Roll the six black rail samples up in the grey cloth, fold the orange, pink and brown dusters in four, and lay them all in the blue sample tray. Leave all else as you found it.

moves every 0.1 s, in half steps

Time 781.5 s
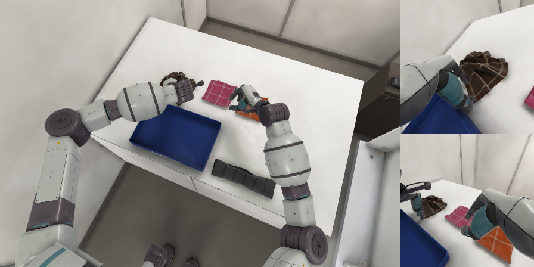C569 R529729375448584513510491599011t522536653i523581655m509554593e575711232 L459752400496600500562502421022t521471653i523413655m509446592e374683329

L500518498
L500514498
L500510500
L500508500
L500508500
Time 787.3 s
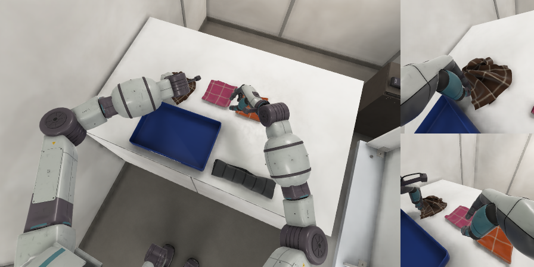C569 R529729375448584513510491599011t522536653i523581655m509554593e575711232 L456746404496600500558502418000t518450653i526435655m509445585e371681329

hold
L500502500t502503500i499495501m500500502
Lt502516501i498483502m500500505
L502504498498500502500t502525500i497476501m499500507
L503504496i497479499
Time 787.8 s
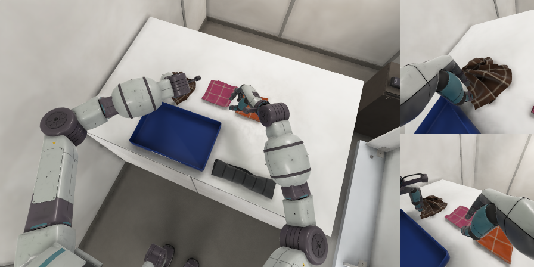C569 R529729375448584513510491599011t522536653i523581655m509554593e575711232 L456747404496600499558502418015t521467653i524417657m508446591e372681329

L503504494498500502500t500512499i498488498e504494501
L501504494
L503502496498500500500
L503504496498500502500i499500500
L503502496498500502500
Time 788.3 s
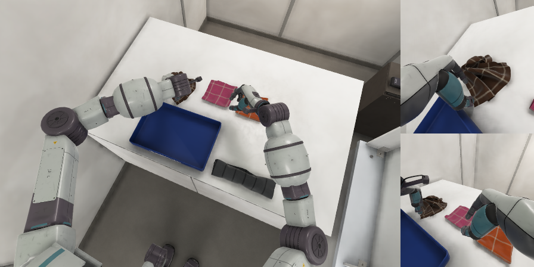C569 R529729375448584513510491599011t522536653i523581655m509554593e574710232 L457748403495600498558501418027t521475653i522409655m508446593e373680330

L503504494
L503504494498500500500t501499501
L503504496
L503502496498500502500
L503504496
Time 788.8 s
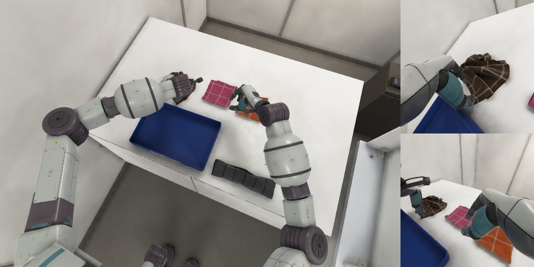C569 R529729375448584513510491599011t522536653i523581655m509554593e575710232 L458749402494600496558500418026t521474653i522409655m508446593e374681330

L503504496498500502500
L503504496
L503504494
L503506494498500500500
L503510496
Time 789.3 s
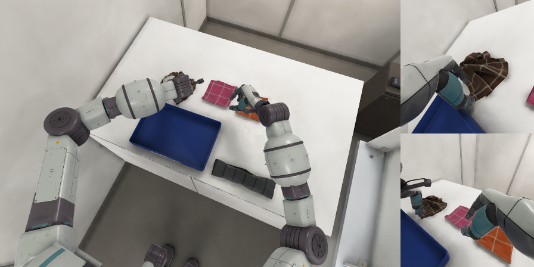C569 R529729375448584513510491599011t522536653i523581655m509554593e575710232 L458750401494600495558499418026t521474653i522409655m508446593e374681330

L502512498
L500512498
L500512500
L500512500
L500512498
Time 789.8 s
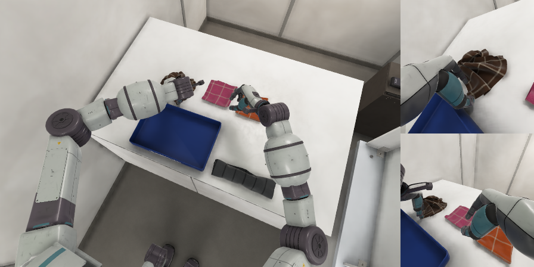C569 R529729375448584513510491599011t522536653i523581655m509554593e575710232 L458753400494600494558499418026t521474653i522409655m508446593e375683329

L500510498
L500510500
L500510500
L500510500
L500508500
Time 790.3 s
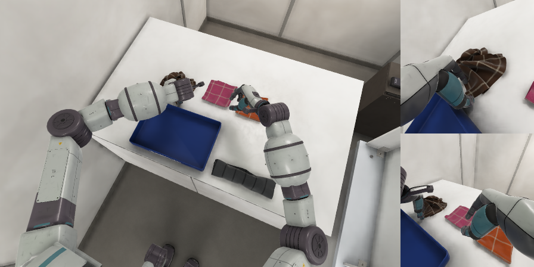C569 R529729375448584513510491599011t522536653i523581655m509554593e575710232 L459755400494600495558499418026t521474653i522410655m508446593e375684329

L500510500
L500514500i500501500
Li500502500
L500514500
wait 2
Lt500496500i500504500
L500514500500500502500t500494500i501505500
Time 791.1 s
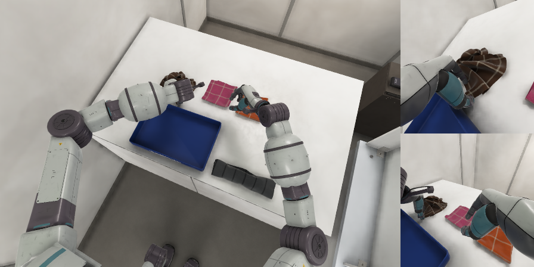C569 R529729375448584513510491599011t522536653i523581655m509554593e574710232 L459755400494600496558500419025t521474654i522410655m508446593e376684329

hold
Lt501494500i501506500
Lt501494500i500505500
Li500506500
Lt501493500i501507500
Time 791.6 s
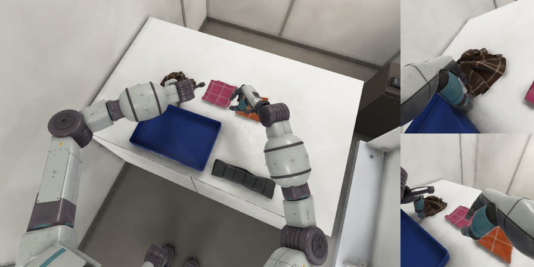C569 R529729375448584513510491599011t522536653i523581655m509554593e575710232 L459755400493600496558501419018t521469654i523414655m508446593e376684329

Lt501493499i501507499
L498516498t501493499i501508499
Lt501493499i501508499
L498516500498500500500
Li500505500
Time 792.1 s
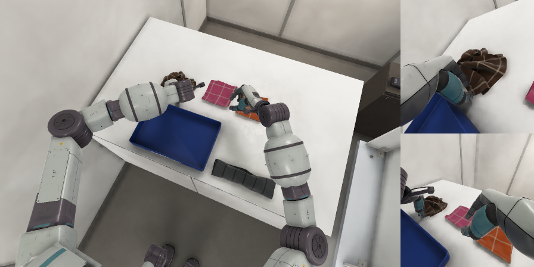C569 R529729375448584513510491599011t522536653i523581655m509554593e574710232 L459755400493600496558501419007t521461653i523422655m508446593e376684329

Lt500496500i501505500
Li501505500
Lt500497500i501506500
Lt500496500i501507499
Lt500496500i501508499
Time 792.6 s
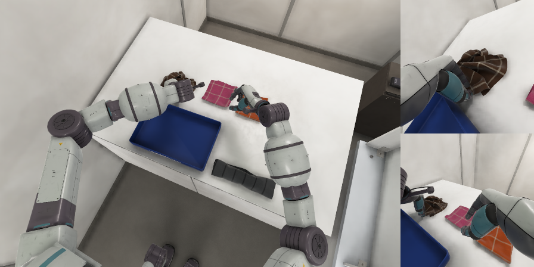C569 R529729375448584513510491599011t522536653i523581655m509554593e574710232 L458755401493600497558502419001t522456653i524424656m508446593e376684329

Lt499496500i501509499
Lt499496500i501509499
Lt500496500i502510499
Lt500496500i502511498
Lt500496500i502512497
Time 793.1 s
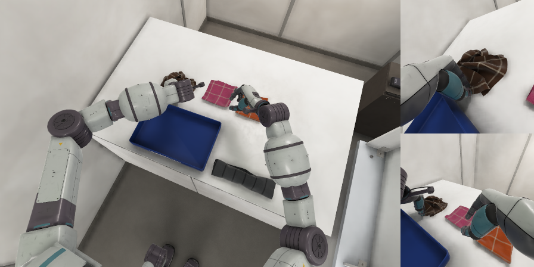C569 R529729375448584513510491599011t522536653i523581655m509554593e574710232 L458755401493600497558502419000t521451653i524428657m508446593e376684329

Lt500495500
Lt501497500i501506499
Lt501490496i502513496m501500498
Lt503481492i504522491m501501496
Lt504473489i506530487
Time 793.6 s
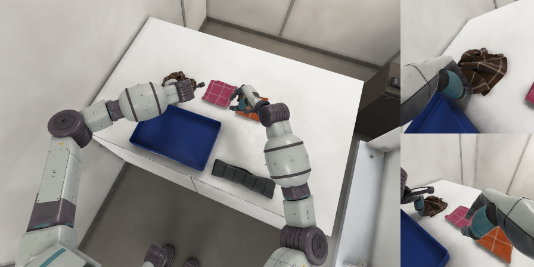C569 R529729375448584513510491599011t522536653i523581655m509554593e575710232 L459755400493600496558501419000t521448653i525434655m508446592e376684329

Lt504473489m500500496
Lm500500496
Lt505472488i506531486m500500496
Lt505470487i506532485m500500496
Lm500500496
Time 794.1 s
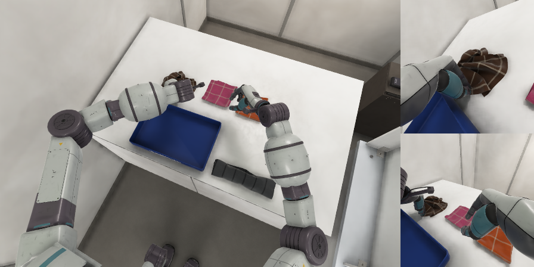C569 R529729375448584513510491599011t522536653i523581655m509554593e575710232 L458755401493600496558501419000t519447653i525435655m509446585e376684329

Lm500500496
Li506532484m500500496
Lt506470486m500499497
hold
Lm500498499
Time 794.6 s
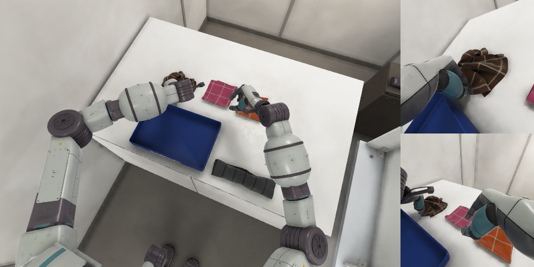C569 R529729375448584513510491599011t522536653i523581655m509554593e574710232 L458755401493600496558501419000t519447653i525435655m509446579e376684329

hold
Lt505472488i506531486m500499499
L500514498t505475489i505529487e502494502
L500510498t505476490i505527488e500496502
L500508498t505478491i505526489
L500504500t504479492i504525490
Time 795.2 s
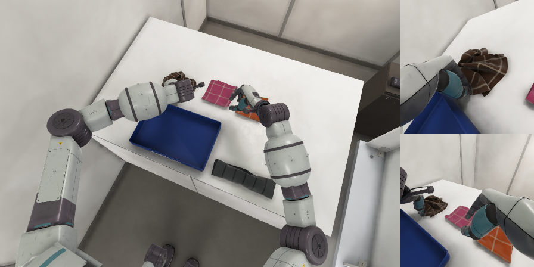C569 R529729375448584513510491599011t522536653i523581655m509554593e575711232 L459755400493600496558501419000t519447653i525434655m509444578e376683330

L500500500i504524490
L500496500t504480492
L500490500t504478492
L498486502i502521491
L498484502
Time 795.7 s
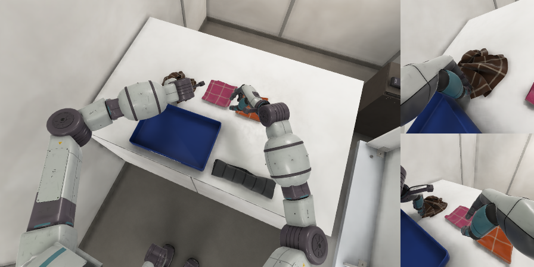C569 R529729375448584513510491599011t522536653i523581655m509554593e575711232 L458753400493600495558500419000t520448653i527436655m509444578e375683330

L500484500
L502484500t504479492
L502484500
L502486500t502500500i500501500m500501504
L500490500m500501508
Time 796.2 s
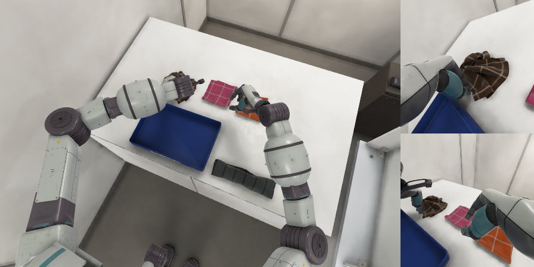C569 R529729375448584513510491599011t522536653i523581655m509554593e575711232 L459749401493600495558500419000t519448653i525435655m509444579e375681330

Lm500501510
Lt502496498i501505498m500500506
Lt502498499i501503499
Lt502497499i501503499m500500501
Lt502496499i501504499m500501500
L500498500m500500499
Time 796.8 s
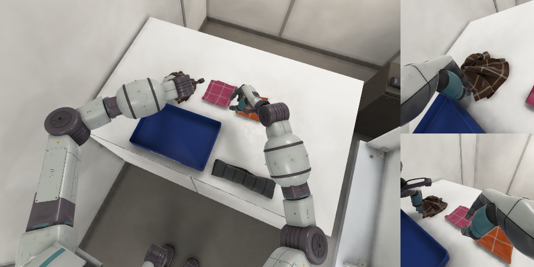C569 R529729375448584513510491599011t522536653i523581655m509554593e575711232 L458749401493600495558500419000t520449653i525434655m509446588e375681330

L501494504500502500500t501500499i500501499m500500501
L502486509500504498500t501507500i499494500m500500503
L503476515503506496500t501511500i498489500m500500505
L504470521503508496500e494480501
L508472532503510496500i499494500
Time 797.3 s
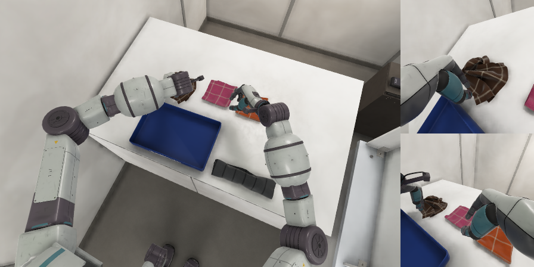C569 R529729375448584513510491599011t522536653i523581655m509554593e575711232 L459744404495600497555500416003t521458653i524425655m509446592e374679330

L510476543503510496500
L515486552503512494500
L518492558503516494500t501500500i500501500
L519498561503516494500e520496504
L517498560505516495500e520494504
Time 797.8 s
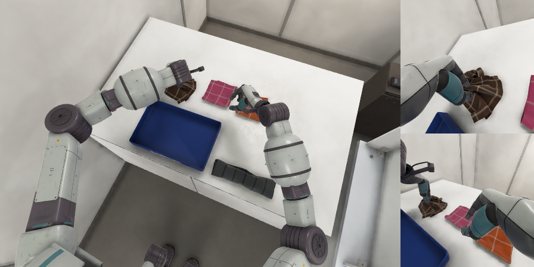C569 R529729375448584513510491599011t522536653i523581655m509554593e575711232 L463741417498600498545499410005t521460653i524424655m509446593e379677331

L515504552505512495500
L509512538503510496500
L505522529502508498500
L506524523502508498500
L505520517
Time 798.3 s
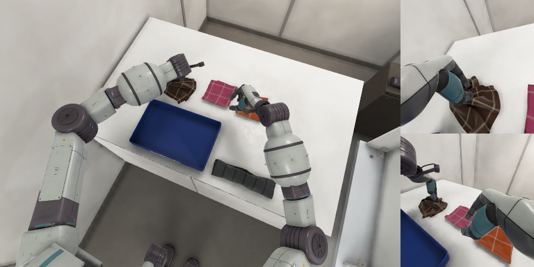C569 R529729375448584513510491599011t522536653i523581655m509554593e575711232 L466743426500600500537500407005t522460653i524424655m509446593e383678331

L502512513502504498500
L501506506
L498504502500500500500
hold
hold
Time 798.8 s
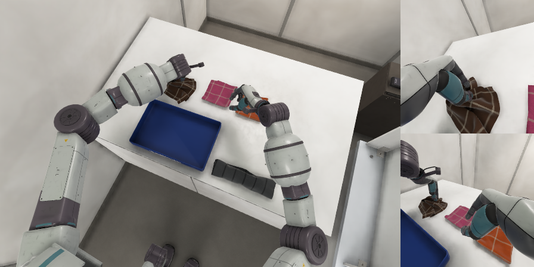C569 R529729375448584513510491599011t522536653i523581655m509554593e575711232 L466746428500600500535500406005t522460653i524424655m509446593e384679331

L500504502
L500508502
L500514500
L500516500
L500518500
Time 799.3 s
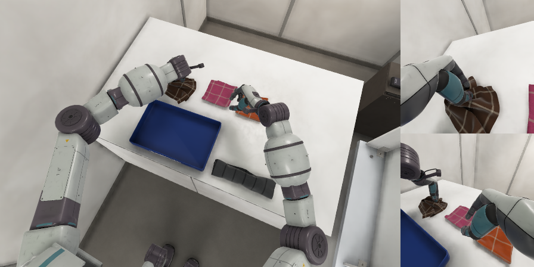C569 R529729375448584513510491599011t522536653i523581655m509554593e575711232 L466748428500600500535500406005t522460653i524424655m509446593e385681331

L502518500
L502520500
L500518502
L500516502
L500512500
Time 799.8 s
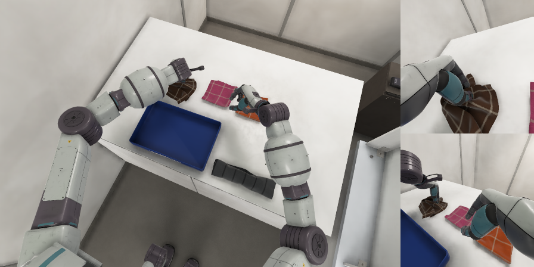C569 R529729375448584513510491599011t522536653i523581655m509554593e575711232 L466753429500600500535500406005t522460653i524424655m509446593e385683331

Le500496500
hold
hold
hold
L498500502t500501500i500498500
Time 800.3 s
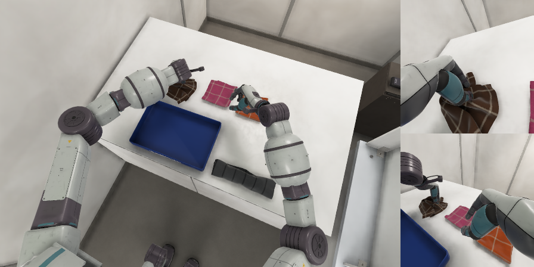C569 R529729375448584513510491599011t522536653i523581655m509554593e575710232 L466754428500600500535500406005t522460653i524424655m509446593e386682331

L496500501498500500500t500503500i500496499
L493500503496500499500
L493498503496500499500i499497500
L496498501496500497500
L496498501496500497500t500501500
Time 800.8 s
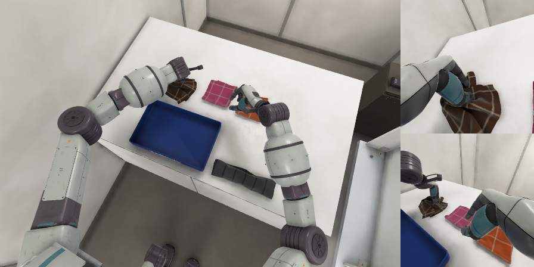C569 R529729375448584513510491599011t522536653i523581655m509554593e575710232 L465753429501600498535497406010t521463653i523420655m509446593e385682331

L496500501
L496500501496500499500
hold
L498500502
hold
hold
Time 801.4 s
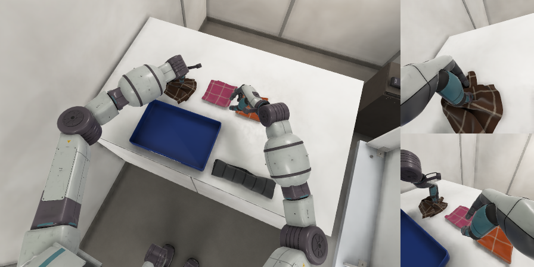C569 R529729375448584513510491599011t522536653i523581655m509554593e575710232 L464753429502600495535495406011t521464653i523420655m509446593e385682331

hold
L498502500
L496504497
L494504497
L496504499
L498502500
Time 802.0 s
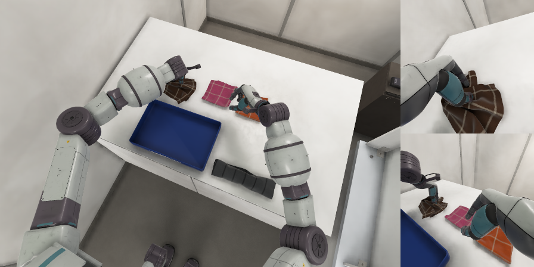C569 R529729375448584513510491599011t522536653i523581655m509554593e575710232 L463754429502600495535495406011t521464653i523420655m509446593e384683331

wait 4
Lt500497500i500504500
Lt500496500i501505500
L500500498502500500500t500496500i501506500
Lt500496500i501506500
Lt500496500i501505500
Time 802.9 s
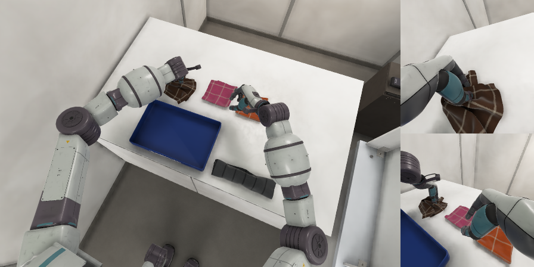C569 R529729375448584513510491599011t522536653i523581655m509554593e575711232 L463754428502600496535496406004t521460653i524426655m509446593e384683331

Li501505500
L500500498t500496500i501505500
L500500498502500500500t500496500i500505500
Lt500496500i500506500
Lt500496500i501506499
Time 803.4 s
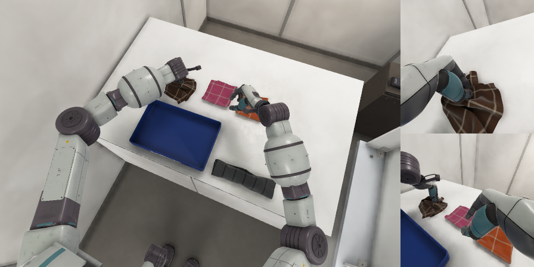C569 R529729375448584513510491599011t522536653i523581655m509554593e575711232 L463754428502600497535497406000t522454653i525433656m509446593e383683331

Lt500496500i501506498
Lt500495500
Lt500494498i501507498
L500500498t501486496i502512496m500500497
Lt502480493i503518493m500501496
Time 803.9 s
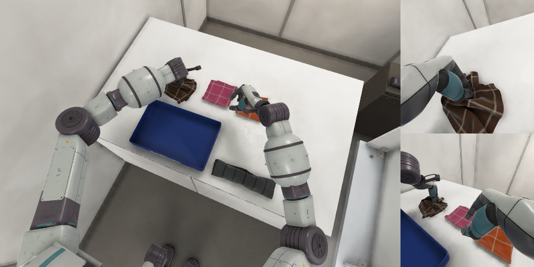C569 R529729375448584513510491599011t522536653i523581655m509554593e575710232 L463754428502600497535497406000t521455654i526437655m509446591e383683331

L500500500t502479493i503519492
Lm500500496
Lm500500496
Lm500500496
Lm500500496
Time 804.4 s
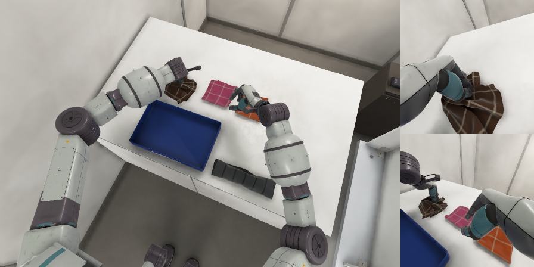C569 R529729375448584513510491599011t522536653i523581655m509554593e575711232 L463754428502600497535497406000t521453654i530439654m509446585e383683331

Lm500500496
Lm500500496
Lm500500497
Lm500499497
hold
Lt502482494i498516493m500498498
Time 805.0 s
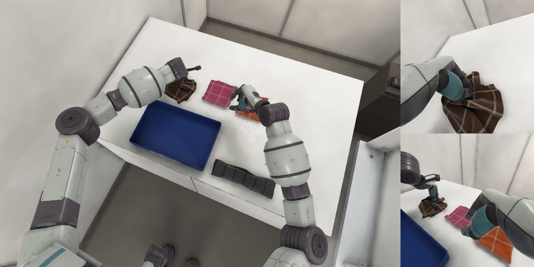C569 R529729375448584513510491599011t522536653i523581655m509554593e575710232 L463754428502600497535497406000t521453654i530439654m509445579e383683331

L500498500t502484495i498515494
L500496500t502485495i499514494
L500490500i503514495
L500488500t504486496
L500486500i502513495
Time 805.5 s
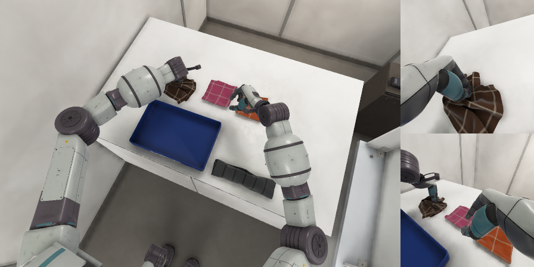C569 R529729375448584513510491599011t522536653i523581655m509554593e575710232 L463752428502600497535497406000t519453653i527438654m509444578e383682331

L500486500
L500482500500502500500t503486496
L500478498502502500500t504487496
L501474496502502498500i502513495
L501472496502502498500e487482502
